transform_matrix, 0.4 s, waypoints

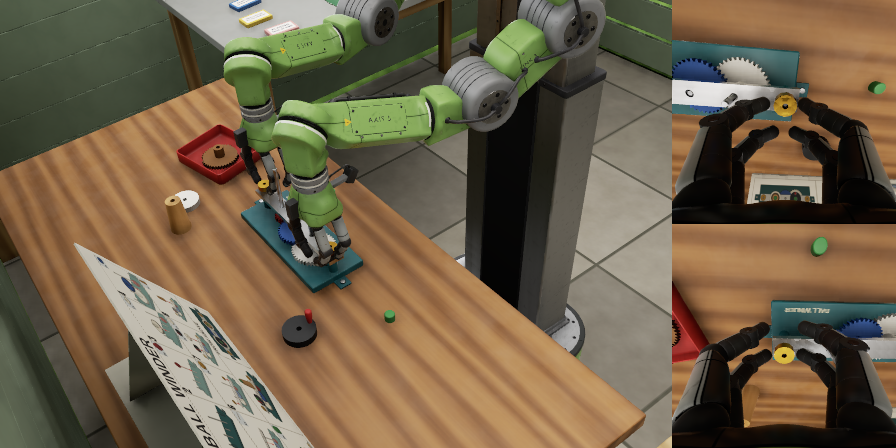R 465 -109 924, 0 0 -100, -6 100 0, 31, tips 18 -23 147, 18 24 147, -18 23 146, -18 -23 147. L 498 121 922, 0 0 -100, -6 100 0, 30, tips 19 23 147, 18 -24 146, -18 -13 144, -18 14 144. Base. Camera 903 921 1780, -36 -65 -67, -83 56 -10
right matrix: -0.998 -0.059 -0.001 0.465 -0.059 0.998 0.002 -0.109 0.001 0.002 -1.000 0.924; gripper: 0.031; thumb: 0.018 -0.023 0.147; index: 0.018 0.024 0.147; middle: -0.018 0.023 0.146; ring: -0.018 -0.023 0.147
left matrix: -0.998 -0.062 -0.001 0.498 -0.062 0.998 -0.001 0.121 0.001 -0.001 -1.000 0.922; gripper: 0.030; thumb: 0.019 0.023 0.147; index: 0.018 -0.024 0.146; middle: -0.018 -0.013 0.144; ring: -0.018 0.014 0.144
base: 0.000 0.000 0.000

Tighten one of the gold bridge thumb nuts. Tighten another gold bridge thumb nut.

right matrix: -0.510 -0.860 0.000 0.473 -0.860 0.510 0.000 -0.123 0.000 0.000 -1.000 0.923; index: 0.018 0.023 0.147; middle: -0.018 0.023 0.147; ring: -0.018 -0.024 0.146
left matrix: -0.511 -0.859 -0.002 0.489 -0.859 0.511 0.000 0.135 0.002 0.002 -1.000 0.923; thumb: 0.019 0.024 0.147; index: 0.018 -0.023 0.146; middle: -0.018 -0.022 0.146; ring: -0.018 0.023 0.147
